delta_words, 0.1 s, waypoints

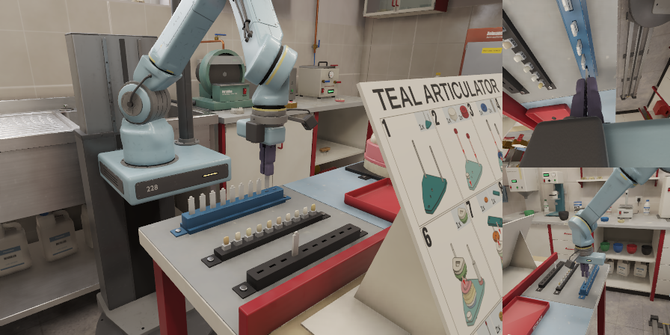R 33 206 616, -1 100 0, -61 -1 79, 2. Base. Camera 283, 0 32 95, 100 -1 0

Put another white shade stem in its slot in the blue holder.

R down 3 near 1 tipright 1 close 2 B500500500
